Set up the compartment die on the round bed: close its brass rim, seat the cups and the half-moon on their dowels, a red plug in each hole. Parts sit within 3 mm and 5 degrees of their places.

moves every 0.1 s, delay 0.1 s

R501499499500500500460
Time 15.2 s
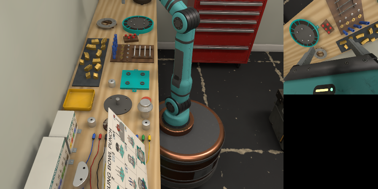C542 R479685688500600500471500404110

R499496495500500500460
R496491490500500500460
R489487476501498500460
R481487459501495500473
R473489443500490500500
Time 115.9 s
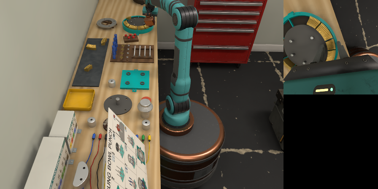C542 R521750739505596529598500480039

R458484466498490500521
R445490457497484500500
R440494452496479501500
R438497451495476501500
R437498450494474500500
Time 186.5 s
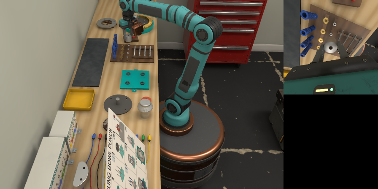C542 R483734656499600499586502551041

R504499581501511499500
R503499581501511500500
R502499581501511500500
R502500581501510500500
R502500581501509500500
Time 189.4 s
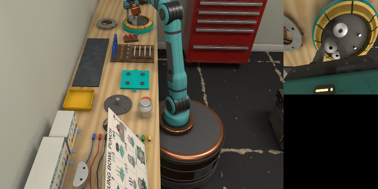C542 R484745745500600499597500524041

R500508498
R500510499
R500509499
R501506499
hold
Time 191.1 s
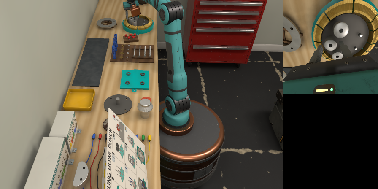C542 R484745745500600500597500524054

R492465445500502500517
R490476431500505500500
R490486425500509501500
R490494423500515501500
R490497422500521501500
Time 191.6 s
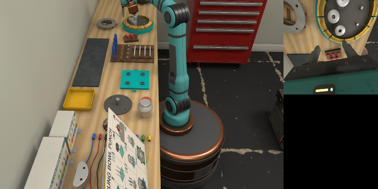C542 R481732722500600501598500518071

R489499422499527500500
R489499423499531500500
R489499423499535501500
R489499422499538501500
R489499422499540501500
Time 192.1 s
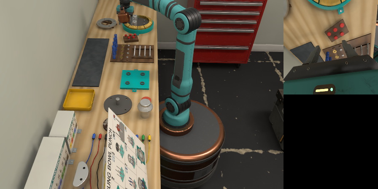C542 R476731688500600501598500478071

R488499422499540501500
R488499422499540501500
R489500422499540501500
R489500423499540501500
R489499423499540501500
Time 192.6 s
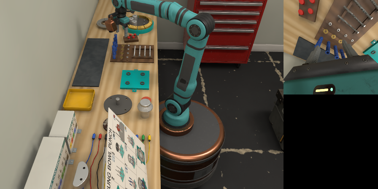C542 R471731654500600501567501426071

R489499422499540501500
R489499422499541501500
R489500422499541501500
R488500423499540501500
R489499423499540501500
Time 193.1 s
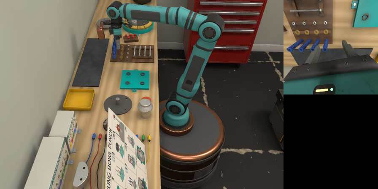C542 R466731621500600501512501401071

R489500423499540500500
R489499422498541499500
R489500421497540497500
R489500421495540495500
R490500420492540492500
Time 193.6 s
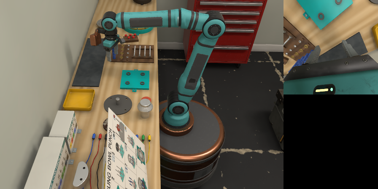C542 R462731587501600500453501412071

R490499419489541492500
R489498418488541492500
R489498418487540493500
R488498418485538494500
R487498418484535495500
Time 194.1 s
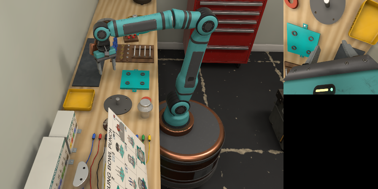C542 R457731552508598484411500455071

R487498418484531497500
R487498418484526498500
R487498419484520499500
R487497419484514500500
R487497419485509501500
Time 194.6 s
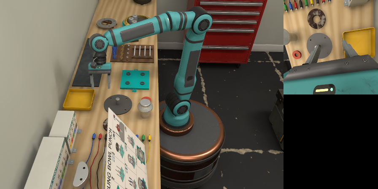C542 R452731516500592461400500498071

R488497420486505501500
R489498420488502501500
R490499421
R490498421495500500500
R492498422
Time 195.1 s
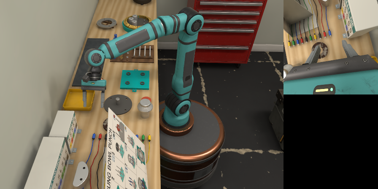C542 R447730481496584445400500506071

R493499422
R495500422
R496502422499500501500
R497508423
R497515425
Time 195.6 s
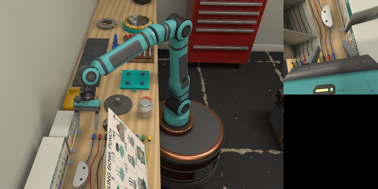C542 R445731447496583444400500506071

R497527432
R497535441
R497536455
R498532469
R499524481
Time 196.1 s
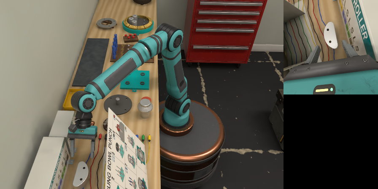C542 R444742419496583444400500506071

R500515489
R500508495
hold
hold
hold
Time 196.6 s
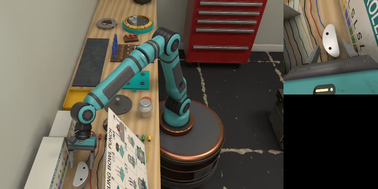C542 R443750413496582443400500506071

hold
hold
R501498501
R501498502
hold
R502498502
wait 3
R501502497
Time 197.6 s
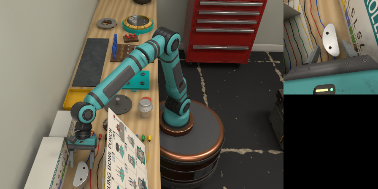C542 R443750414496582443400499506071

R501506494
R501511490
R501513488
R501512490
R502509493
